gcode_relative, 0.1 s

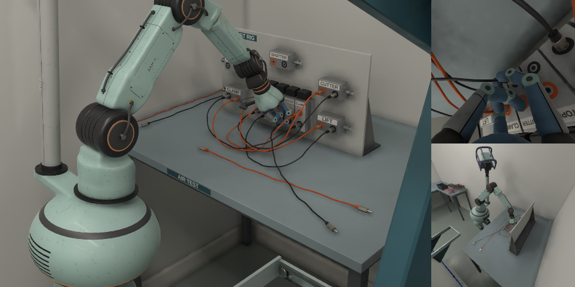R 603 -23 64, 44 -19 -88, 90 12 43, 16, tips 0 28 102, 6 -8 138, -6 -8 139. Base. Camera -644 -1115 778, 59 68 -43, 74 -67 -4

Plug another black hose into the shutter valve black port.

G91 G1 X-4.8 Y-0.1 Z0.0 A0.0 B0.0 C0.0 S18.6
